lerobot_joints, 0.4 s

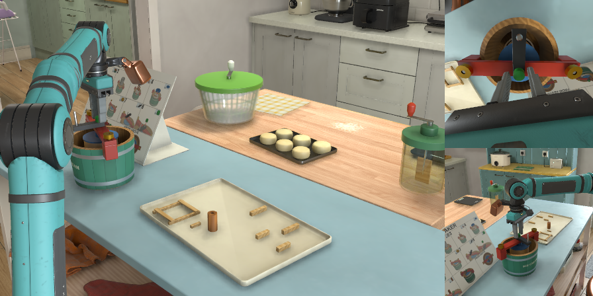R joints -37 15 72 1 94 53, 652 449 193, -2 1 -100, 28 96 0, 33. Camera -324 -693 691, 75 54 -38, 58 -81 -1
{"j1.pos": -36.9, "j2.pos": 14.8, "j3.pos": 71.8, "j4.pos": 1.1, "j5.pos": 93.7, "j6.pos": 52.9, "grip.pos": 30}

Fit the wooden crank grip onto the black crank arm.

{"j1.pos": -36.8, "j2.pos": 15.1, "j3.pos": 69.7, "j4.pos": 1.2, "j5.pos": 95.5, "j6.pos": 52.9, "grip.pos": 30}
